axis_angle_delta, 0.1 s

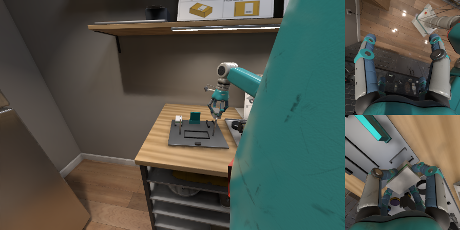R 255 -677 105, 5 0 -100, -82 -57 -4, 31, tips 0 -22 122, 33 0 122, 0 23 122, -33 0 122. L 325 424 627, 0 0 -100, 0 -100 0, 126, tips 0 73 123, 73 0 123, 0 -73 123, -73 0 123. Base. Head -55 28. Camera 128 -75 387, 51 -72 -47, -82 -57 0

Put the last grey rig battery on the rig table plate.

right position: 1.7 0.1 -3.4; rotation: -0.01 0.58 -0.82 4.8; gripper: 1.6; thumb: 0.0 3.3 -2.4; index: -4.8 0.0 -3.2; middle: 0.0 -4.3 -3.6; ring: 4.8 0.0 -3.3
left position: 0.0 0.0 0.0
base: 0.0 0.0 0.0
